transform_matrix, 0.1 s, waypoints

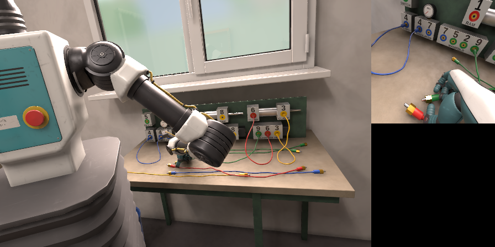R 347 -362 -3, 16 38 -91, 92 -40 0, 15, tips 17 26 107, 17 68 108, 7 44 74, -10 40 66, -22 39 60. Base. Camera -577 -251 478, 94 -18 -29, -23 -96 -14
matrix: 0.367 0.916 0.163 0.347 0.836 -0.401 0.375 -0.362 0.409 -0.002 -0.913 -0.003; gripper: 0.015; thumb: 0.017 0.026 0.107; index: 0.017 0.068 0.108; middle: 0.007 0.044 0.074; ring: -0.010 0.040 0.066; little: -0.022 0.039 0.060
base: 0.000 0.000 0.000

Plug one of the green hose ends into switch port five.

matrix: 0.373 0.913 0.166 0.347 0.835 -0.408 0.370 -0.361 0.406 0.001 -0.914 -0.003; gripper: 0.010; thumb: 0.017 0.031 0.107; index: 0.017 0.063 0.108; little: -0.021 0.039 0.060
